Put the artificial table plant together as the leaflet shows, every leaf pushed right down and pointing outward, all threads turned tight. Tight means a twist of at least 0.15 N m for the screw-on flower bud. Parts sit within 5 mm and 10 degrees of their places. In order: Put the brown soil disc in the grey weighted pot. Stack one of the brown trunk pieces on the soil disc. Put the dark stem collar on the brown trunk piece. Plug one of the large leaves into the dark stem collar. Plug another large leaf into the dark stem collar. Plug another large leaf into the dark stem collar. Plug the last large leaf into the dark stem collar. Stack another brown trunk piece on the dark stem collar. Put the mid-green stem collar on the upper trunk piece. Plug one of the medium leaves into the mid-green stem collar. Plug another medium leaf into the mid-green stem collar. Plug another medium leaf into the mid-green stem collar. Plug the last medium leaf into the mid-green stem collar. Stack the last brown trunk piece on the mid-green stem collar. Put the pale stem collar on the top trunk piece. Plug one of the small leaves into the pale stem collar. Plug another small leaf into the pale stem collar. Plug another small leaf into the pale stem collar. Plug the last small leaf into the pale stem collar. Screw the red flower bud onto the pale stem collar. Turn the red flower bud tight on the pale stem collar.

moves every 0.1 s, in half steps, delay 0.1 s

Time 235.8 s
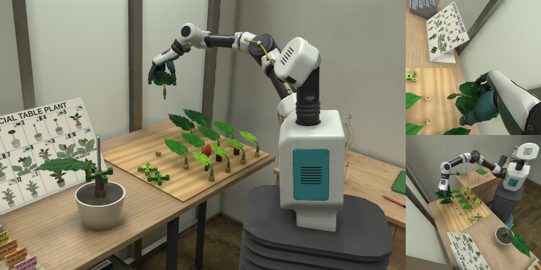C523 R464628680497600506400498491058t515496625i515593626m506544564r490542558l478541552e559583645

hold
B500502503
B499507513
B497514528
B495521542
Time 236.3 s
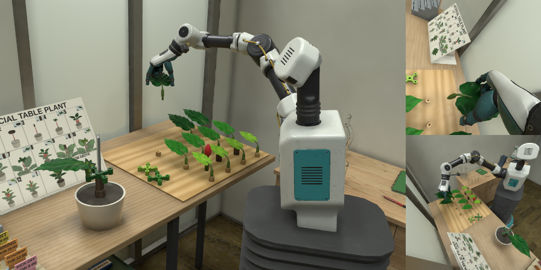C523 R461629676497600505401498489058t515496625i515593626m506544564r490542558l478541552e558583643

R501492487 B494527554
B493532564
B491536570
B491538574
B491537574
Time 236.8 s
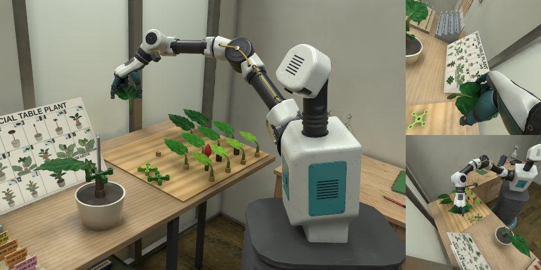C523 R433628626496600505406498467058t515496625i515593626m506544564r490542558l478541552e537583619

B491535570
B492532564
B494528555
Rt501505501r500501499 B495522544
B497515530
